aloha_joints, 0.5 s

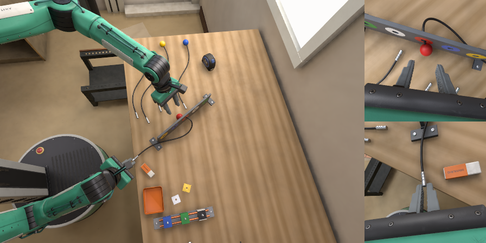R joints 1 -5 -4 127 14 -98 164, 501 -138 817, 46 34 -82, 45 -88 -11, 8. L joints 77 21 -85 74 82 -62 171, 728 21 873, 21 -37 -91, -87 -50 0, 42. Torso joints 610. Camera 588 -281 1655, 19 28 -94, 94 -32 10
[1.349, 0.374, -1.487, 1.294, 1.435, -1.084, 2.990, 0.38, 0.024, -0.082, -0.077, 2.220, 0.238, -1.715, 2.857, 0.07, 0.610]

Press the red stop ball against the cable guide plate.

[1.253, 0.359, -1.443, 1.244, 1.414, -0.906, 2.898, 0.38, 0.025, -0.082, -0.077, 2.219, 0.238, -1.715, 2.856, 0.00, 0.610]
